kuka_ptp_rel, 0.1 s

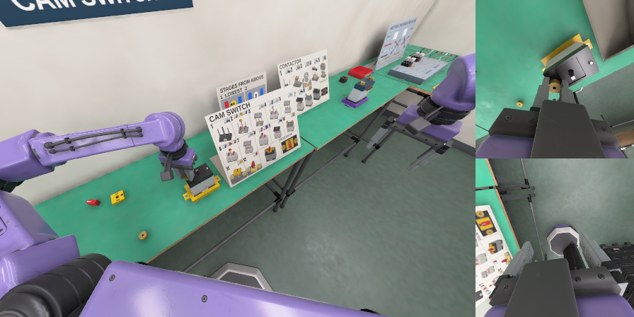R joints 149 60 44 97 77 117 -152, 480 -360 258, 0 0 -100, -64 -76 0, 94. L joints 123 67 63 128 -46 -103 90, 396 237 125, 0 0 -100, 1 -100 0, 23. Torso joints 727. Base. Camera 125 12 588, 63 10 -77, 16 -99 0

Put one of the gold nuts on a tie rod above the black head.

L: PTP_REL {A1 -1.03, A2 0.15, A3 1.10, A4 0.00, A5 0.01, A6 -0.50, A7 -11.72}
L: GRIP(0.0)
